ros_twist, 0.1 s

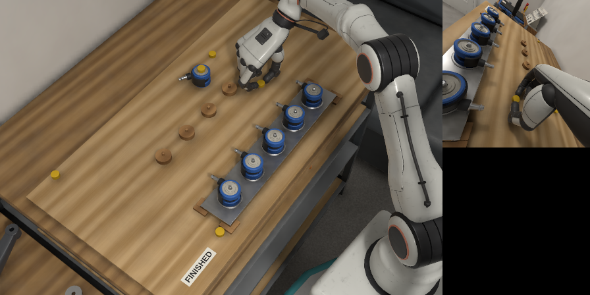R 659 -183 10, 0 0 -100, 22 97 0, 7, tips 24 45 155, 25 86 156, 9 61 102, -14 58 91, -30 56 82. Base. Camera 5 650 1190, 40 -41 -82, -72 -69 -1

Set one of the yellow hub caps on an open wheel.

twist: {linear: {x: 0.000, y: 0.000, z: 0.000}, angular: {x: 0.00, y: 0.00, z: 0.00}}
gripper: {position: 0.005}
thumb: {thumb_x: 0.000, thumb_y: 0.000, thumb_z: 0.000}
index: {index_x: 0.000, index_y: 0.000, index_z: 0.000}
middle: {middle_x: 0.001, middle_y: 0.000, middle_z: -0.010}
ring: {ring_x: 0.000, ring_y: 0.000, ring_z: 0.000}
little: {little_x: 0.000, little_y: 0.000, little_z: 0.000}
cmd_vel: {linear: {x: 0.000, y: 0.000}, angular: {z: 0.00}}
